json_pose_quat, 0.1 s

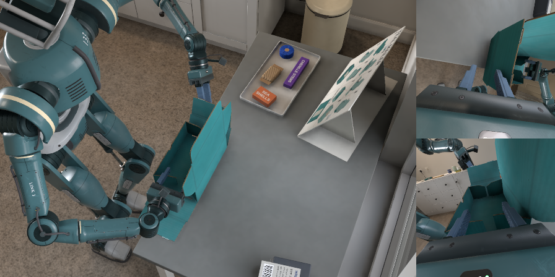R 422 -93 857, 10 98 -16, 99 -11 0, 72. L 420 203 876, 33 -60 -72, -11 -79 61, 41. Base. Camera 842 -841 2322, -21 52 -83, 95 30 -5
{"right": {"position": [0.422, -0.093, 0.857], "rotation": [0.434, -0.568, -0.508, -0.480], "gripper": 0.072}, "left": {"position": [0.420, 0.203, 0.876], "rotation": [0.326, 0.929, 0.003, 0.178], "gripper": 0.041}, "base": [0.000, 0.000, 0.000]}

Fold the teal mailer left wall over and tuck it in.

{"right": {"position": [0.420, -0.092, 0.848], "rotation": [0.435, -0.575, -0.509, -0.471]}, "left": {"position": [0.417, 0.175, 0.889], "rotation": [0.275, 0.942, -0.005, 0.192], "gripper": 0.050}}
